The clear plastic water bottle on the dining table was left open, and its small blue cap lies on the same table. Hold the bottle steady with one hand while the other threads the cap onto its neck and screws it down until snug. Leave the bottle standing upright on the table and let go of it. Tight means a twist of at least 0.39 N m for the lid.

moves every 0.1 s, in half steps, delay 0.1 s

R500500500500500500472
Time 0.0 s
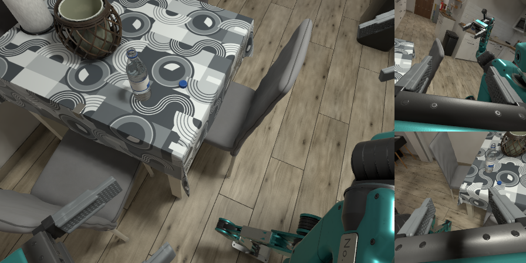C563 R582578329413550494492498600094e653620322 L488572259572507569568479430094e472623177

R492502503
R481506508500498500500
R460514517500496497500
R436522527500494497500
R419528534500492497500
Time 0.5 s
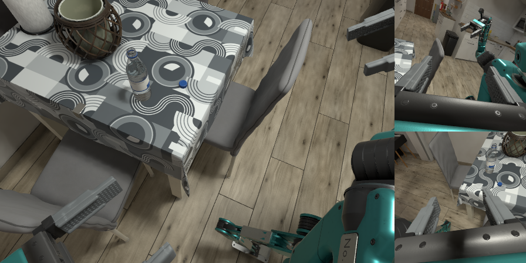C563 R573581333414551492489498599066e652618325 L489572259572507569568479430094e472623177

R411530537499492496500
R408532540499492496500
R406532541500492497500e470472544
R406532541500492497500e465472547
R406532541500492497500e461468548
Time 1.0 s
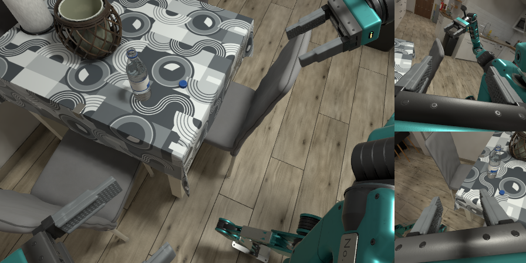C563 R548589344417554484481499598066e645610336 L489572259572507569569479430094e472623177

R406532541502494496500e454466548
R404530542502494496500e445468550
R406532541502492496500
R406532541500492497500
R404532542500492497500
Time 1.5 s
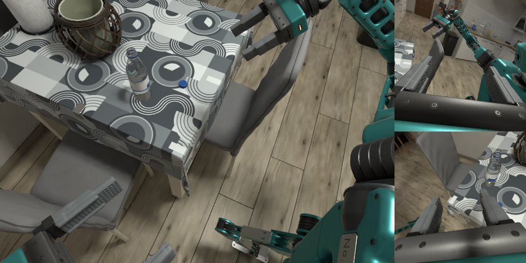C563 R523598355421557478473499596066e629601350 L488572259572507569569479430094e472623177

R406532544500492497500
R407532542502492496500
R406530541502494496500
R404530542500494497500
R404532542500492497500e400484516
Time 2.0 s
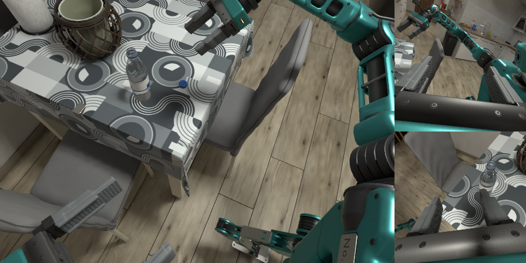C563 R497607366425561472465500594066e605596359 L488572259572507569569479430094e472623177

R404532542502492496500e393484509
R404528542503492498500e388490499
R409530541502494496500
R415528539500494497500
R432522529502494499500
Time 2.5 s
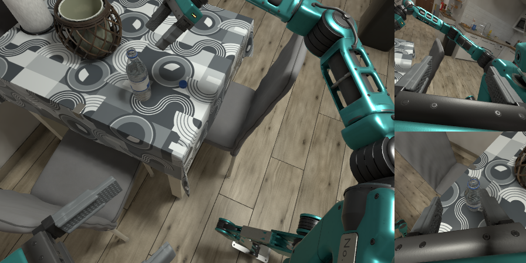C563 R473616377430564467457500591066e573593358 L488572259572507569569479430094e472623177

R454514518
R477504512500500500500
R492502506500500500500
hold
hold
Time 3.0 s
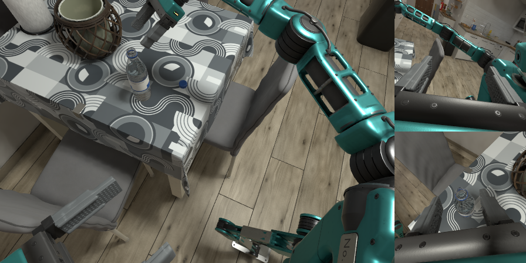C563 R466618380431564466456500590066e562593354 L488572259572507569568479430094e472623177

R499500498500500500493
R495504496
R491512494
R484522492
R476530488500500500493
R473534487
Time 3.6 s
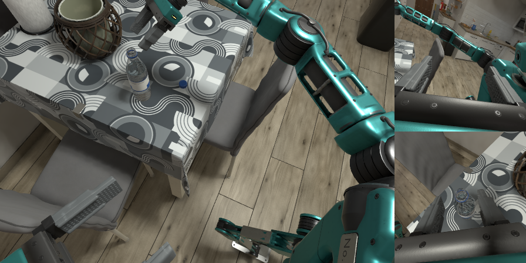C563 R463621378431564466456500590055e559595353 L489572259572507569568479430094e472623177

R473536487500500500494
R477534489
R483528490
R489518495
R493510497
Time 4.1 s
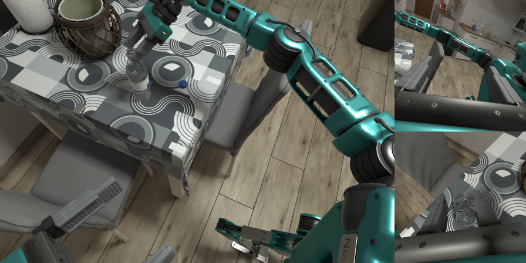C563 R457630375431564466456500590046e555599351 L488572259572507569568479430094e472623177

hold
R499502498
R500500500500500500493
hold
hold
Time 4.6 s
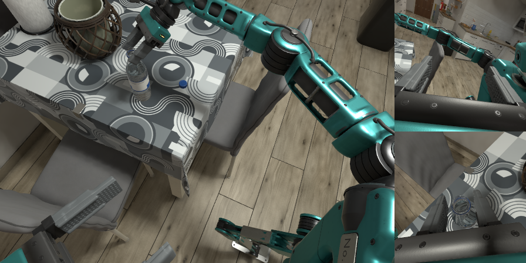C563 R457631375431564466456500590045e554599351 L488572259572507569568479430094e472623177

R500500500500500500493
hold
R500500500500500500493
hold
R500500500500500500493
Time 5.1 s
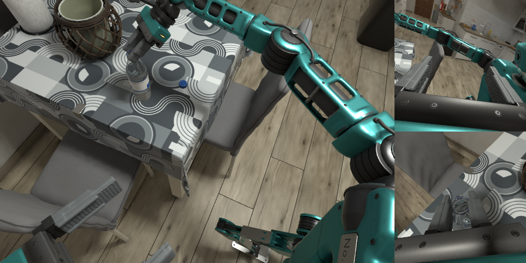C563 R457631375431564466456500590027e554599351 L488572259572507569568479430094e472623177

hold
hold
R500500500500500500504
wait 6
R502496499500502500500
R504490495
R509482489500506500500
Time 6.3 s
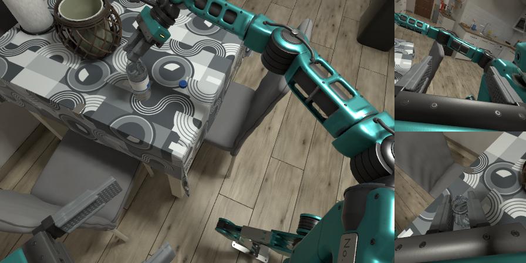C563 R457631375431564467456500590027e556599352 L488572259572507569568479430094e472623177

R516476481500510500500
R528478470500514500500
R534482458498520501500
R541490448498524501500
R548494440500526500500
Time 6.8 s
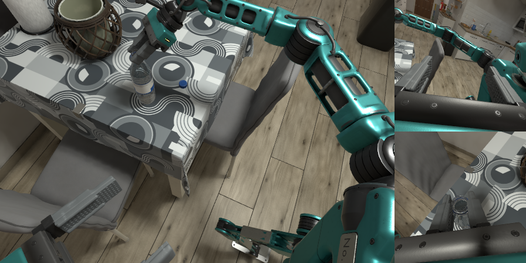C563 R463627367427565477470500595027e576596359 L488572259572507569568479430094e472623177

R550498436500526500500e576480509
R551498434498526501500e567478503
R549500438497526500500e553488501
R545502443497526500500
R536506454498522501500
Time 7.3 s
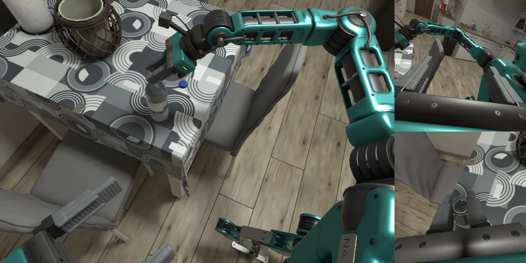C563 R477627351424564496495499600026e593592360 L488572259572507569568479430094e472622177

R527512466498516501500
R518514480499510498500
R509514489499504498500
R505510496
hold
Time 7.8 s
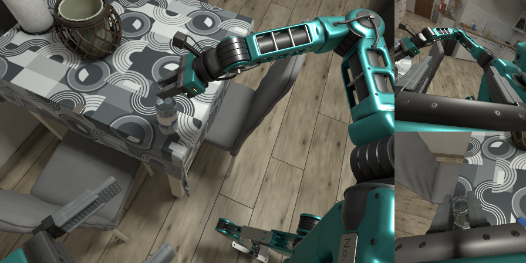C563 R482630344424564504505500600026e596593360 L488572259572507569568479430094e472623177

R502500499
hold
hold
R500500500
R500502500500502500527
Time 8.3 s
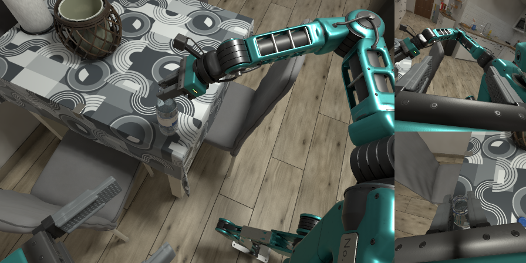C563 R482631344423564504505500600026e596593360 L488572259572507569568479430094e472622177

hold
R500502500500500500500
hold
hold
hold
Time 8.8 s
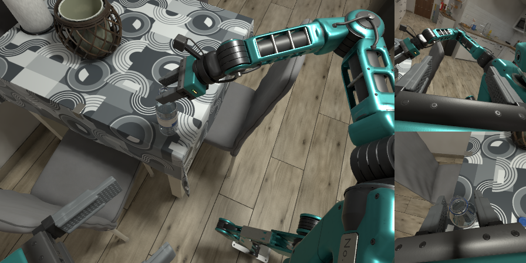C563 R482631344423564505506500600053e596594360 L488572259572507569568479430094e472623177

hold
R510492500 L499508508500496500500
R522484499 L500518520501492502500
R543472501 L501536539502486503500
R558464505499502498500 L498552556504478505500
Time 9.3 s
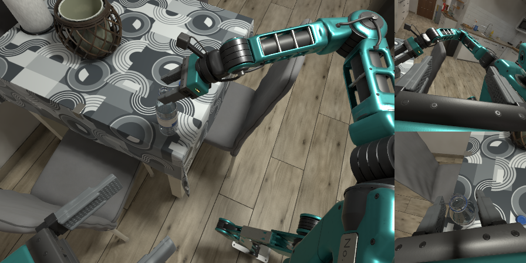C563 R485628344423564505506500600053e601594359 L488575262569507572572480433094e473625177

R564470523499506496500 L498562568505474506500
R560486545499510491500 L495568575505470506500
R550508570498514487500 L495574578503470508500
R542522588498518484500 L495574578503470508500
R539530595497518482500 L495572578502468506500
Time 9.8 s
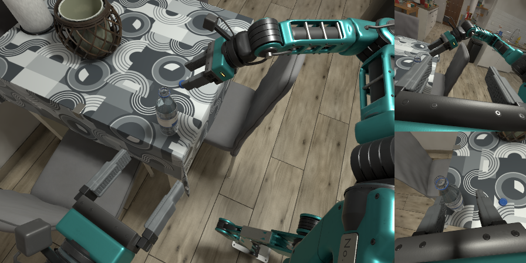C563 R501625356429570510515500599053e613597357 L488593282548508587587487453094e477635178

R538532596497520482500 L495572575502468506500
R534536591497520485500 L495572575501468509500
R524542581497516485500 L494574576500468507500
R504556564497512490500 L494572576500470507500e522534541
R483572545498508494500 L492574575500470507500e536546553
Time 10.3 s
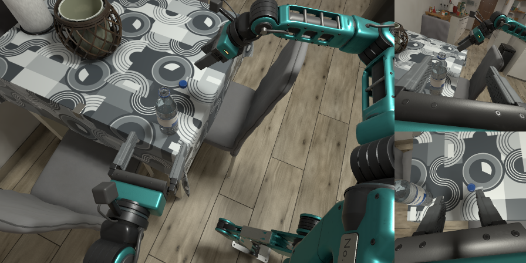C563 R510635380443580518531500595053e613598357 L487613303520508598598494480094e482642185

R468584531500504497500 L494572576500470507500
R460588519e451496511 L494570576500472507500e531534537
R456586514e445496510 L493566572499480506500e554542564
R459576512 L493556565500486503500e560540565
R471560508 L496542550e536518546
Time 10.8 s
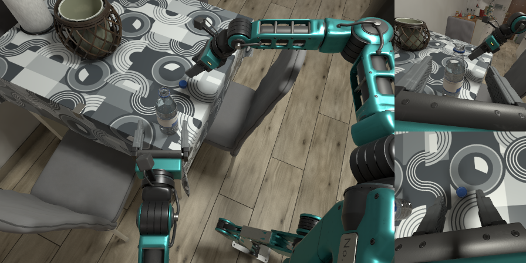C563 R500658387445581519533500594053e599598360 L486631323497508600600500503094e495654201

R482538506 L496526532e512500526
R491516501 L498514514e504498512
Le501498504
R500500500 L500500500
hold
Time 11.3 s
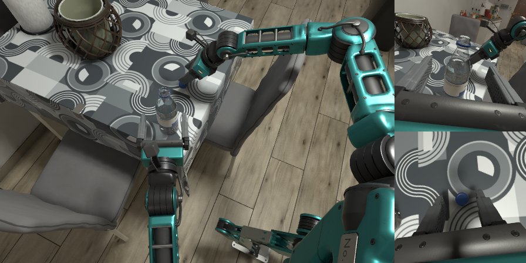C563 R497665388445581520533500594053e595598360 L485636329495508600600500505094e496654204

R501500502500500500493
R498502501 L499508506497500500500
R496508501 L499518513497500500493
R493516500500500500497 L499536523494500499500
R490522503 L499552533493500500500
R488526504 L497560544493500500500
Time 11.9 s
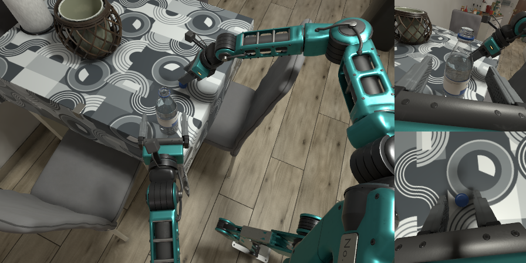C563 R495668389445581520533500594044e593599360 L485644334495512599600500505094e497653208

R488530504 L497560554493500500500
R490532503 L498550558494500499500
R491530501 L498536556494500499500
R496522501 L497524547496500501493
R500516500 L497514537
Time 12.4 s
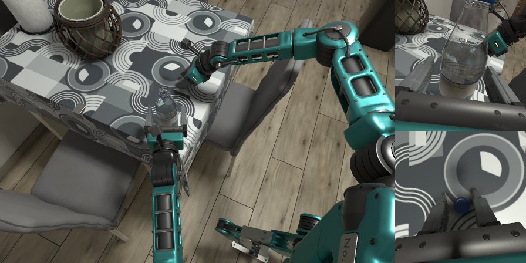C563 R493676389445581520533500594044e588602360 L484656348495517598600500505082e497644221

R500510500 L496508522500498500500
R500506500 L498504511
hold
L498500501
R500500500500500500493 L500500500500500500493
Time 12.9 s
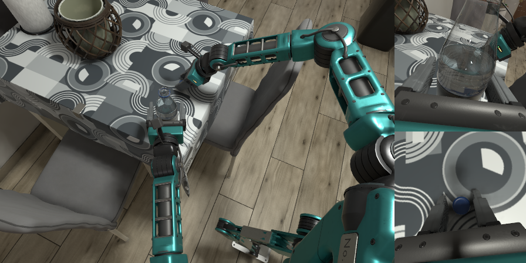C563 R493678389445581520534500594044e588602360 L484657352495517598600500505082e497640225

hold
hold
R500500500500500500493 L500498500500500500493
hold
R500500500500500500493 L498500501500500500493
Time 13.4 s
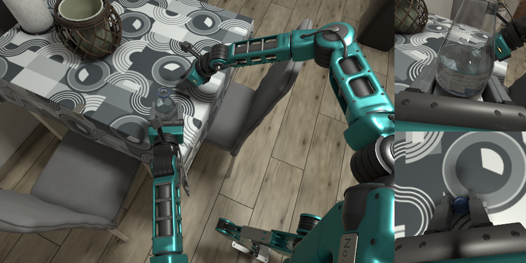C563 R493678389445581520534500594031e588602360 L484657352495517598600500506069e497640225

hold
hold
L499500498500500500493
hold
hold
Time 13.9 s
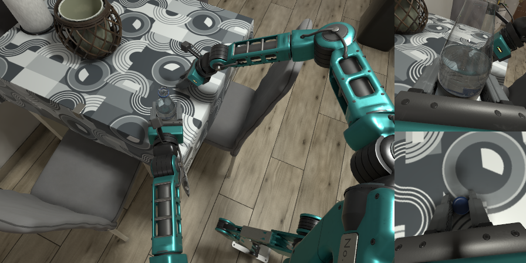C563 R493678389445581520534500594030e588602360 L484657352495517598600500505063e497640225

hold
R499490498500500500490 L500500500500500500493
R499474498500498500500 L500500500500500500504
R500450497500496500500
R501430494500492500500
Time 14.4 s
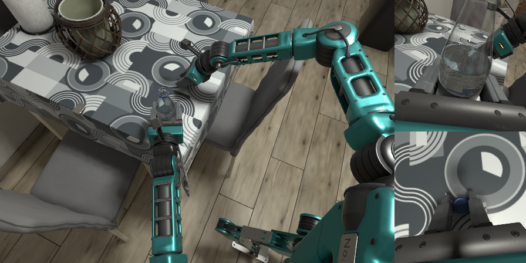C563 R493672389444581519532500595030e590601360 L484657352495517598600500505062e497640225

R499416491500488500500
R499408488500486500500
R498404487500484500500
R498404484500482500500
R497408475499478498500
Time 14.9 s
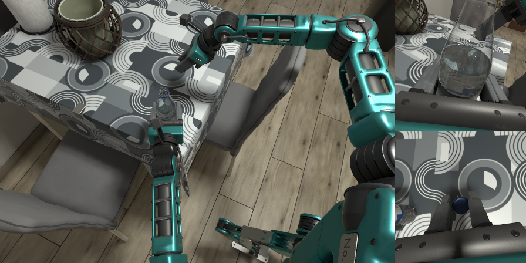C563 R492647386442581511519500598030e595596360 L484657352495517598600500505062e497640225

R498412467499474498500e503476498
R498418457500472500500
R498422450500468500500
R497424448500466500500
R497424448498466501500
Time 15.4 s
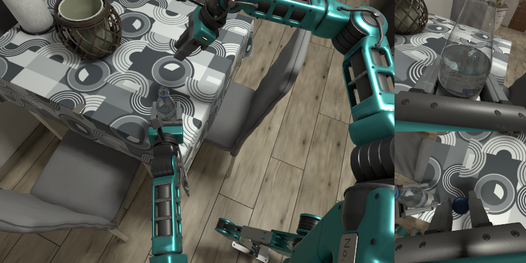C563 R492624374441581495491499600030e595591359 L484657352495517598600500505062e497640225

R498428447498468501500
R500438446500468500500
R499464441500468500500
R499494437499470498500
R499524437499474498500
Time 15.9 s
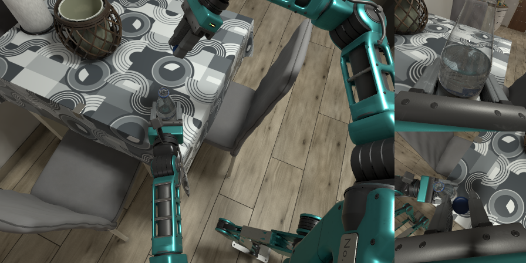C563 R492611358446581477461500592030e591588359 L484657352495517598600500505062e497640225

R499540441500478500500e503504500
R501534457500486500500
R501520474500492500500
R501512487500496500500
R499506496500498500500
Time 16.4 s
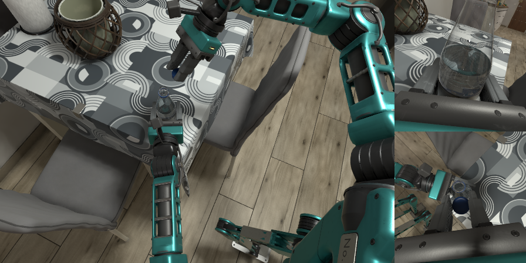C563 R492619348449581471450500587030e592589359 L484657352495517598600500505062e497640225

hold
hold
hold
R491500494
R481502487
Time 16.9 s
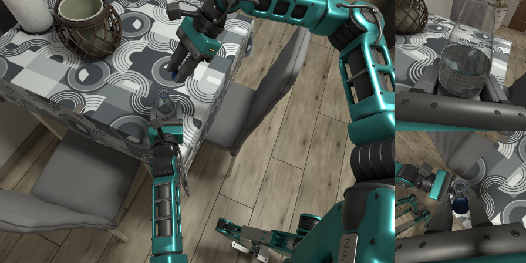C563 R491619347449581471450500586030e591589359 L484657352495517598600500505062e497640225

R468504479
R460506475
R465512479
R478516486
R491516494
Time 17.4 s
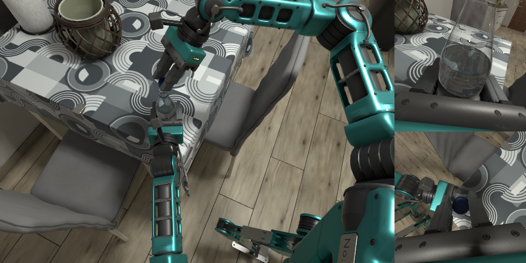C563 R482621342449581471450500587030e583588359 L484657352495517598600500505062e497640225

R496516498
R500514500
R501510502
R500506500
R500504500
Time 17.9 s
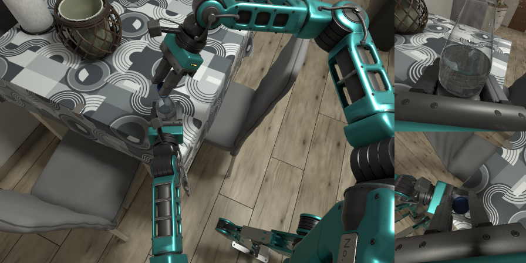C563 R482625342449581471450500587030e583589359 L484657352495517598600500505062e497640225

hold
R500502500
hold
hold
R500504500
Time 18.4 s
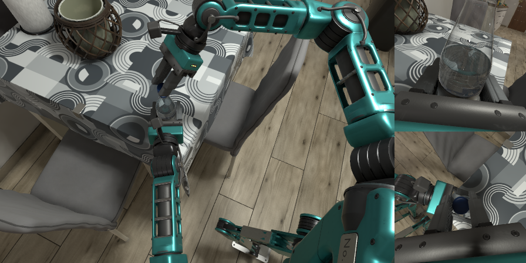C563 R482625342449581471450500587030e583589359 L484657352495517598600500505062e497640225

R500506500500504500500
R500506500500518500500
R498502501500532500500
R498502504498540501500
R498502504498542501500
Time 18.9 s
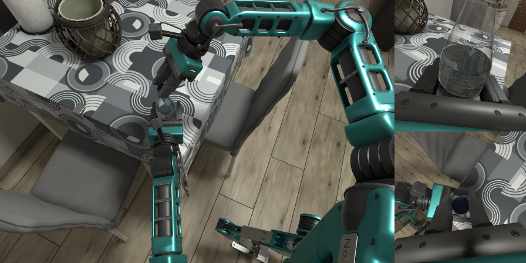C563 R482626342444581482469500595030e586588359 L484657351495517598600500505062e497640225

R498502504500538500500
R498502501500530500520e502490499
R498502501498518501500
hold
R500500500500500500500
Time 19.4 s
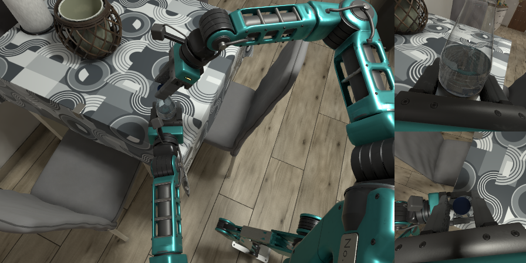C563 R482626342441581495491500600048e586587359 L484657352495517598600500505062e497640225

hold
hold
R500500500502498499500
R500500500508488494500
R502502499516476488500
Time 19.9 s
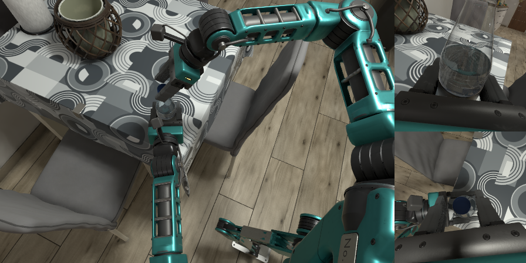C563 R482626342443582494487498599050e585586359 L484657352495517598600500505062e497640225

R503504498529454479500
R505506496539432472500
R503506498541420468500e441474483
R506506501537414466500
R507504503530410463500
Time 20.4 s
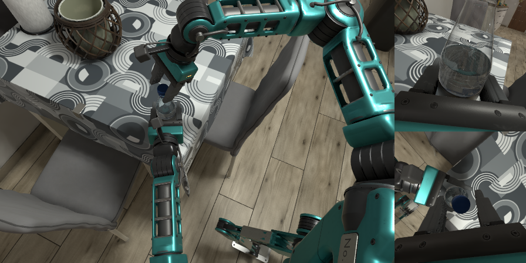C563 R483628342470595496429481568050e572581356 L484657352495517598600500505062e497640225

R507502503525410462500
R504502502518408467500
R502502503513404473492e452490475
R501500502508402484500
R498498501504402495500
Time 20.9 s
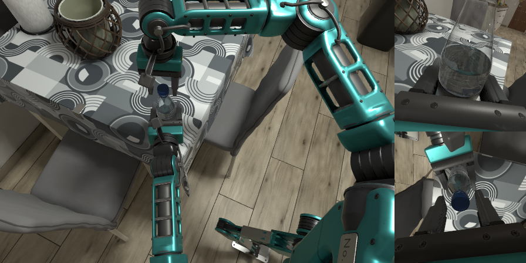C563 R484628343499600500401499484042e558579349 L484657352495517598600500505062e497640225

R500502503502404499500
R501502502500410500500
R500500500500432500500
R500498500500456500460
R500500500500478500460
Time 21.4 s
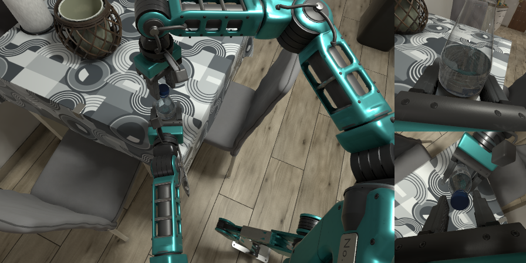C563 R484628343500600500435500424034e557581350 L484657352495517598600500505062e497640225

R500502500500494500466
hold
R499502498500504500500
R500502500500518500500
R500502500500536500500e502492499
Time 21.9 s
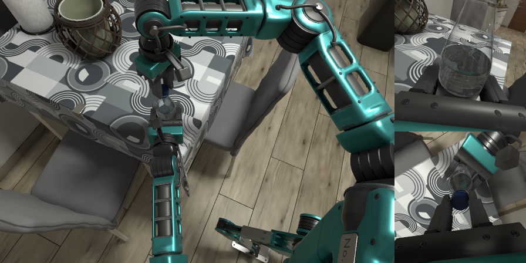C563 R484628343500600500433500425030e557581350 L484657352495517598600500505062e497640225

R500502500500564500500
R498502501500588500500
R498502501500598500500
R500502500500602500500
R499502498500602500500e503490498
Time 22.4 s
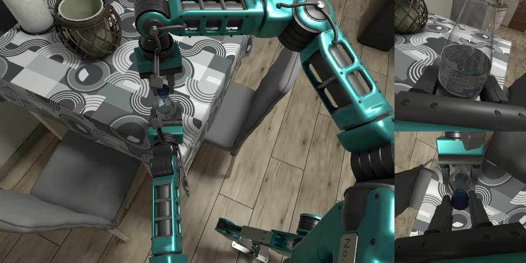C563 R484628343500600500400500495030e557579349 L484657352495517598600500505062e497640225

R500502500500602500500
R500502500500602500500
R500502500500602500500
R500502500500602500500
R499502498500602500500e502488496
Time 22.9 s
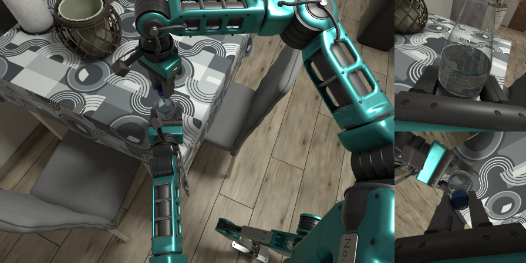C563 R484628343500600500439500579030e557577349 L484657352495517598600500505062e497640225

R500502500500602500500
R497502500500602500500
R498502501500602500500
R500502500500602500500
R500502500501604502500e502486496
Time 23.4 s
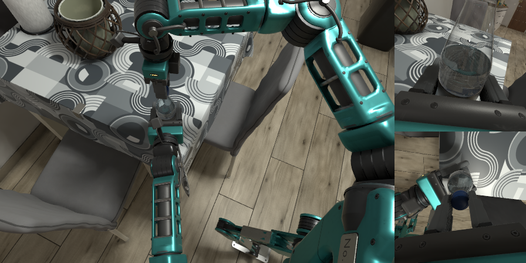C563 R484628343500600500530500595030e557575348 L484657352495517598600500505062e497640225

R499502498501604502500
R499502498500602500500
R498502501498600501500
R498502501498600501500
R500502500500598500500e501486494
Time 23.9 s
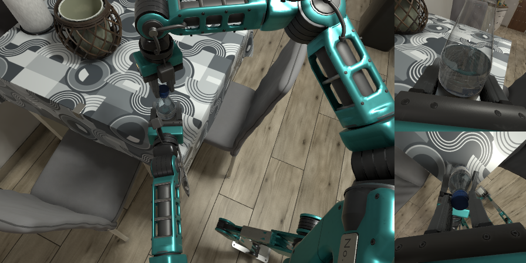C563 R484629343500600500595500530030e557572347 L484657352495517598600500505062e497640225

R499502498500584500500
R499502498501570502500
R498502501501562502500
R497502502500556503500
R498502501498542501500
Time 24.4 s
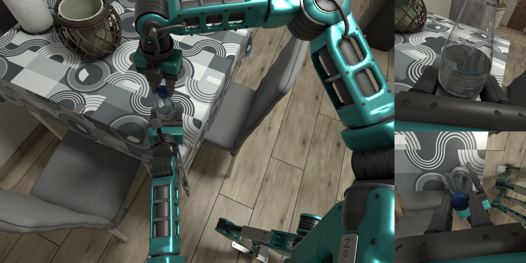C563 R484629343500600500595500468030e558570346 L484657351496518598600499504062e496639224

R497502502501528502500
R497502502501516502500
hold
hold
R497502502501512502500
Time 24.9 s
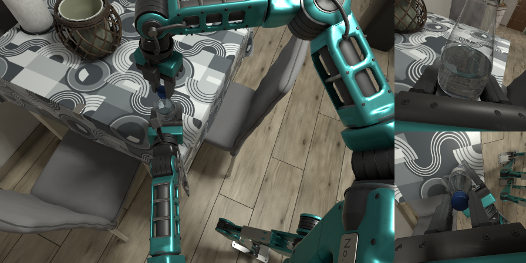C563 R484629342501600499590499456030e557569346 L484657351496518598600499504062e496639224

R497502502501522502500
R498502504501526502500
R498502504501524502500 L498502504500498503504
R498502504501516502500
hold
